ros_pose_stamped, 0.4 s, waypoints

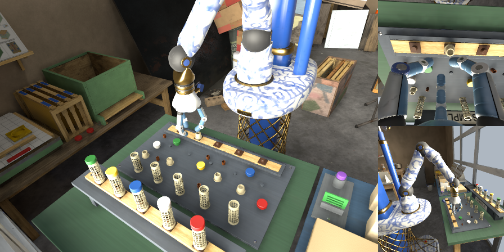R 434 -74 63, 0 0 -100, 47 88 0, 35, tips 0 -25 146, 22 13 146, -22 13 146. Base. Camera 946 337 566, -62 -50 -60, -57 82 -9
pose: {position: {x: 0.4336, y: -0.0742, z: 0.0626}, orientation: {x: -0.242, y: -0.970, z: 0.001, w: 0.002}}
gripper: {position: 0.0346}
thumb: {thumb_x: 0.0000, thumb_y: -0.0252, thumb_z: 0.1465}
index: {index_x: 0.0222, index_y: 0.0129, index_z: 0.1462}
middle: {middle_x: -0.0217, middle_y: 0.0127, middle_z: 0.1464}
base: {forward: 0.0000, left: 0.0000, turn_left: 0.000}

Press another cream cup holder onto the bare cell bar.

pose: {position: {x: 0.5691, y: -0.1682, z: 0.0480}, orientation: {x: -0.325, y: -0.946, z: 0.001, w: 0.002}}
gripper: {position: 0.0350}
thumb: {thumb_x: 0.0000, thumb_y: -0.0255, thumb_z: 0.1465}
index: {index_x: 0.0219, index_y: 0.0126, index_z: 0.1462}
middle: {middle_x: -0.0223, middle_y: 0.0128, middle_z: 0.1464}
base: {forward: 0.0002, left: 0.0001, turn_left: 0.000}
